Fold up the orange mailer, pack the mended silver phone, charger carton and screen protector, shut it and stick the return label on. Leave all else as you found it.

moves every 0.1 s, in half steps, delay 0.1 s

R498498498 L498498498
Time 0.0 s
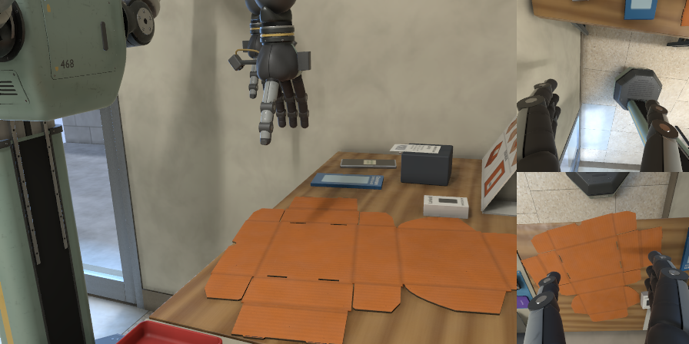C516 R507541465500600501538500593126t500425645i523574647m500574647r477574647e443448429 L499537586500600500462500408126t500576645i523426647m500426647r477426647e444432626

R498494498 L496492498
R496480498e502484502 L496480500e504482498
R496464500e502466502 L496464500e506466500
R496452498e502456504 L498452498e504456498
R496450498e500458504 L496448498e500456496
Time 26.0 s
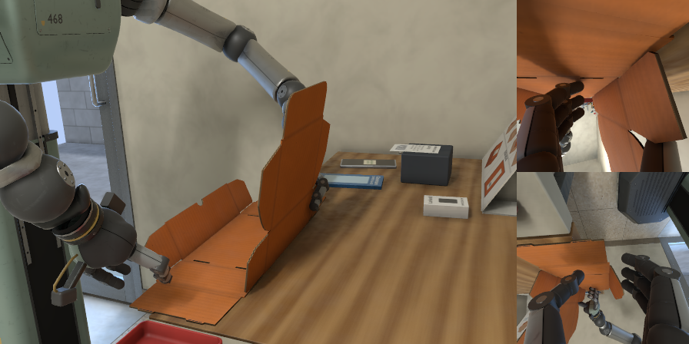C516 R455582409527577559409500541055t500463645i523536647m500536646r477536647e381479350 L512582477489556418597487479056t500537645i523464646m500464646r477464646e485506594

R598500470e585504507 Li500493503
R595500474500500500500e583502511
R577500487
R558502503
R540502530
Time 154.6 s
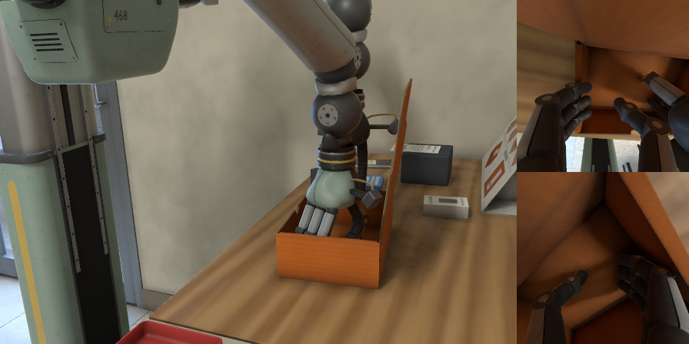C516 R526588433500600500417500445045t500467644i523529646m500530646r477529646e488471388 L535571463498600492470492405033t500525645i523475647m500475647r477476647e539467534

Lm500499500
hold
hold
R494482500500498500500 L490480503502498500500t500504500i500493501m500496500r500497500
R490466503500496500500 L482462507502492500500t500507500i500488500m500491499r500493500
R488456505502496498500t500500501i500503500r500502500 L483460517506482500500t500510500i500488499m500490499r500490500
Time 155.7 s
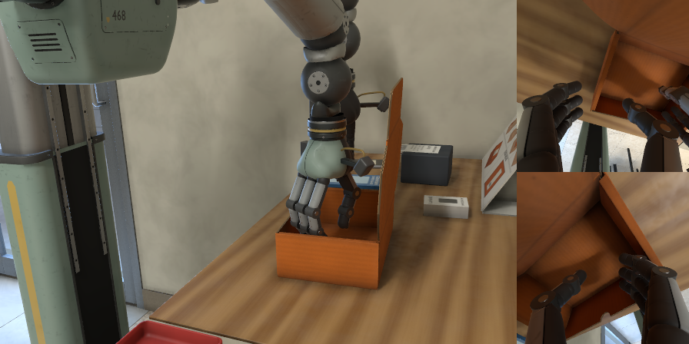C516 R523573433500600500418500442048t500466645i523532647m500532647r477532647e485460383 L535562476500600499487499401067t500542645i523458646m500458647r477458647e538461546

R485466489 L538500598498514500500i500491500
R483472483 L538498598498512500500i500495500e473494594
R478478471 L538500600500510500500e471494586
R474484465 L536500598500508500500e467500582
R474486459 L534502596502506500500e466502574
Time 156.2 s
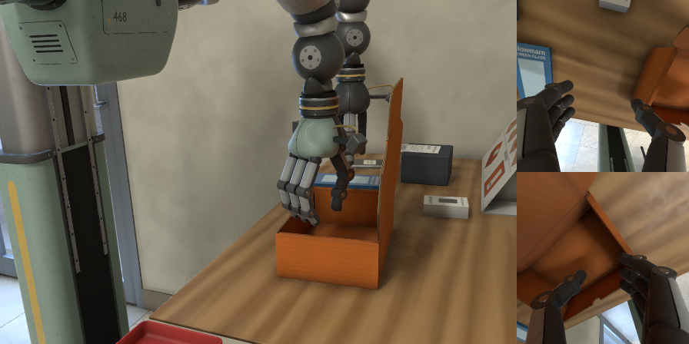C516 R519565428500600500418500442048t500466645i523532647m500532647r477532647e480455376 L545562503499600497476497403087t500553645i523449647m500448647r477449647e530461573

R471488458 L532504598e464506568
R471484454 L532500600e462504564
R467486454 L530502600504498498500
R467486454 L532502598
R467488454 L530502598504498500500
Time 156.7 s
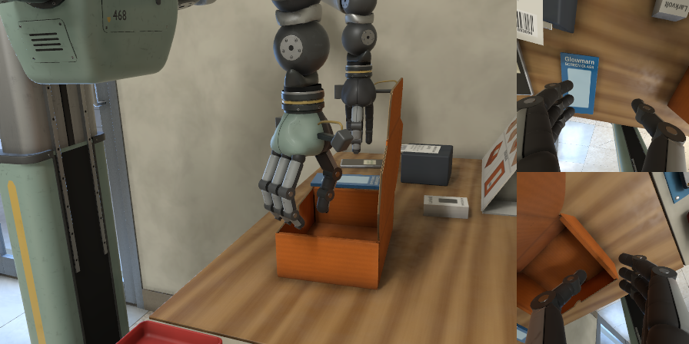C516 R511562416500600500418500442048t500466645i523532647m500532647r477532647e470452366 L554563530500600498475498403088t500553645i523449647m500448647r477449647e519463590

R469488454 L528502599504498500500
R469488452e458484466 L530502598504498498500
R469488452 L530502596504498498500
R469486454 L530502596
R469486454 L530502596504498500500
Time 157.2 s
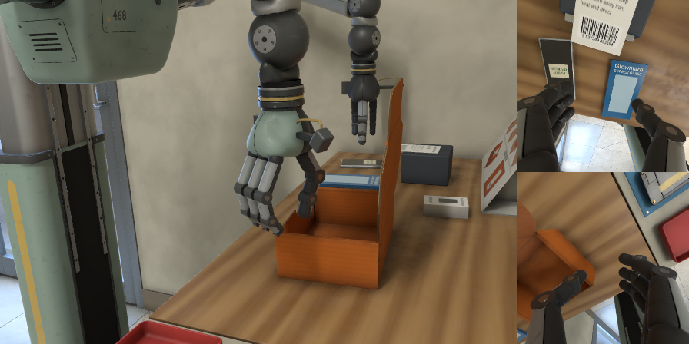C516 R504559404500600499418500442048t500466645i523532647m500532647r477532647e459449356 L563564557500600501476501403088t500553645i523449647m500448647r477449647e509465600

R469486452502500500500 L530506594e489502511
R469488456 L525514579504498498500e496498502
R474488459 L517524559
R476490463 L508540532
R478490467 L501548512
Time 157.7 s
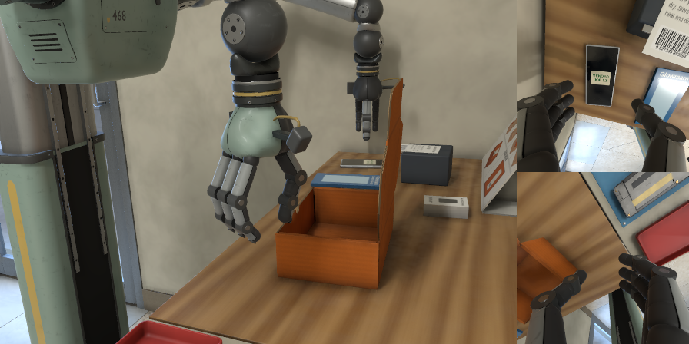C516 R496555392500600500418500442048t500466645i523532647m500532647r477532647e446448349 L570569578500600503477503403088t500553645i523449647m500448647r477448647e508467601

R487494479 L498532500
R494498492 L498508498
hold
hold
hold
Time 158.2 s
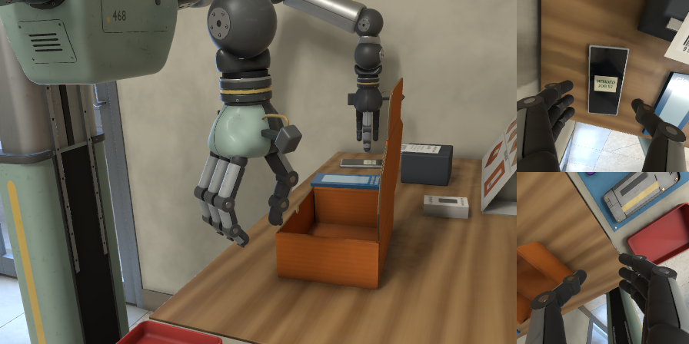C516 R494554388500600500418500442048t500466645i523532647m500532647r477532647e443448348 L570575579501600503477503403088t500553645i523449647m500448647r477448647e509468601

hold
R496500498 L496496500
hold
hold
hold
R498498500 L500520496
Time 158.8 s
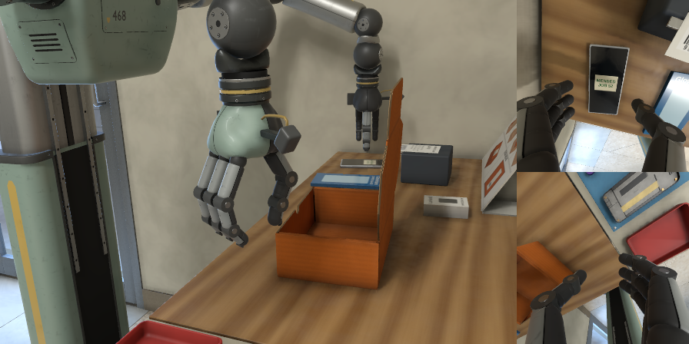C516 R494555388500600500418500442048t500466645i523532647m500532647r477532647e443448347 L570575579501600503477503403088t500553645i523449647m500448647r477448647e509468601

L504542494
L502550494
L500546496
L498540500
L498528500
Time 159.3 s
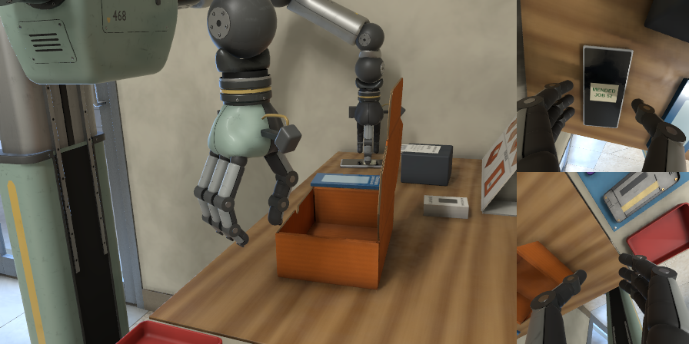C516 R494554388500600500418500442048t500466645i523532647m500532647r477532647e443448348 L570586578500600503477503403088t500553645i523449647m500448647r477448647e513471597

L498514498
hold
L498504500
hold
L498504500
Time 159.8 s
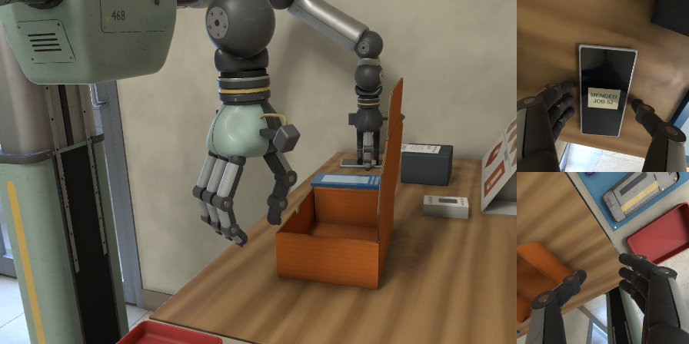C516 R494554388500600500418500442048t500466645i523532647m500532647r477532647e443448348 L570589578500600502477502403087t500553645i523449647m500448647r477448647e514472596

L498506500t500501500
Lt500502500
hold
L498508500t500502501
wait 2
Lt500496501i500504500m500503500r500503500
Lt500495500i500505500m500505500r500505500
Li500505500
